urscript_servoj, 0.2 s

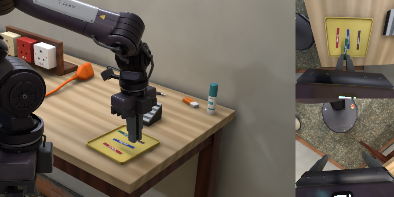R joints 145 8 -102 116 -58 46 -154, 303 48 146, 0 0 -100, 0 100 0, 110. L joints -37 132 19 87 -62 34 65, 517 439 52, 5 -2 -100, 79 62 3, 8. Torso joints 557. Camera 398 -514 592, 14 90 -41, 99 -13 5
servoj([2.5241, 0.1397, -1.7859, 2.0325, -1.0109, 0.7988, -2.6883]) # right
rq_move(0) # right
servoj([-0.6478, 2.3083, 0.3378, 1.5118, -1.0758, 0.5852, 1.1396]) # left
rq_move(237) # left
set_torso([0.557])

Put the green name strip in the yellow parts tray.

servoj([-0.6465, 2.2912, 0.3339, 1.5380, -1.0761, 0.5886, 1.1384]) # left
rq_move(255) # left
